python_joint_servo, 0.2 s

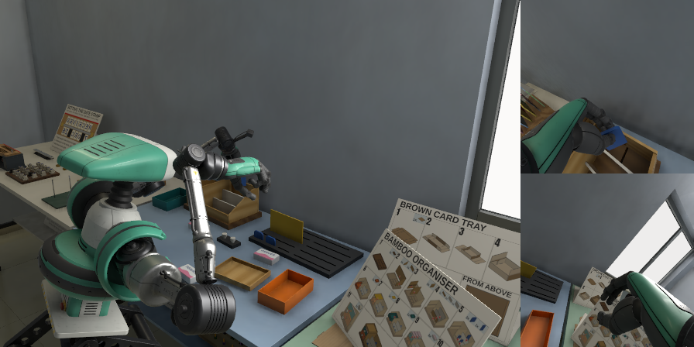R joints 121 83 -34 134 87 -95 48, 400 -268 1164, 50 1 -87, 87 0 50, 18, tips 15 30 124, 24 63 125, 7 63 125, -10 41 66, -21 39 59. L joints 95 45 -45 74 28 -97 80, 713 420 964, 31 -6 -95, -37 -93 -6, 1, tips 15 -39 125, 23 -55 125, 6 -55 125, -10 -43 56, -22 -42 51. Torso joints 114. Base. Camera -158 -1230 1605, 48 81 -33, 86 -50 1
right.servo_j([2.107, 1.441, -0.600, 2.341, 1.521, -1.662, 0.845])
right.gripper.move(0.018)
right.move_thumb(0.015, 0.030, 0.124)
right.move_index(0.024, 0.063, 0.125)
right.move_middle(0.007, 0.063, 0.125)
right.move_ring(-0.010, 0.041, 0.066)
right.move_little(-0.021, 0.039, 0.059)
left.servo_j([1.655, 0.777, -0.791, 1.285, 0.497, -1.699, 1.390])
left.gripper.move(0.001)
left.move_thumb(0.015, -0.039, 0.125)
left.move_index(0.023, -0.055, 0.125)
left.move_middle(0.006, -0.055, 0.125)
left.move_ring(-0.010, -0.043, 0.056)
left.move_little(-0.022, -0.042, 0.051)
torso.move(0.114)
base.move(0.000, 0.000, 0.000)

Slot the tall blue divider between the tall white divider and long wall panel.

right.servo_j([2.107, 1.443, -0.600, 2.341, 1.521, -1.661, 0.844])
right.move_thumb(0.015, 0.031, 0.124)
left.servo_j([1.645, 0.798, -0.820, 1.293, 0.512, -1.678, 1.416])
left.gripper.move(0.000)
left.move_thumb(0.016, -0.053, 0.120)
left.move_index(0.022, -0.046, 0.122)
left.move_middle(0.006, -0.049, 0.122)
left.move_ring(-0.011, -0.042, 0.056)
